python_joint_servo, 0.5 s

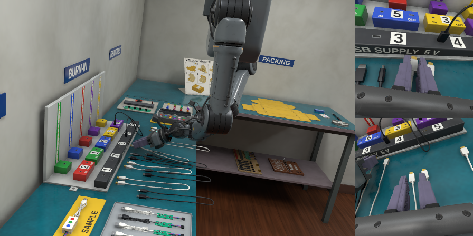R joints -42 34 -52 106 56 2 -153, 175 -198 67, 87 3 -50, -2 -99 -11, 20. L joints -3 5 -80 73 61 -19 -158, 319 -57 26, 85 -15 -50, -17 -99 1, 15. Torso joints 589. Base. Camera 148 1328 605, 1 -95 -30, -99 -5 14
right.servo_j([-0.728, 0.593, -0.914, 1.843, 0.977, 0.039, -2.667])
right.gripper.move(0.020)
left.servo_j([-0.051, 0.087, -1.390, 1.279, 1.067, -0.335, -2.761])
left.gripper.move(0.015)
torso.move(0.589)
base.move(0.000, 0.000, 0.000)

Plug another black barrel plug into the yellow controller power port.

right.servo_j([-0.651, 0.261, -1.006, 1.650, 1.054, 0.081, -2.880])
left.servo_j([-0.096, 0.409, -1.414, 1.678, 1.104, -0.376, -2.833])
left.gripper.move(0.000)
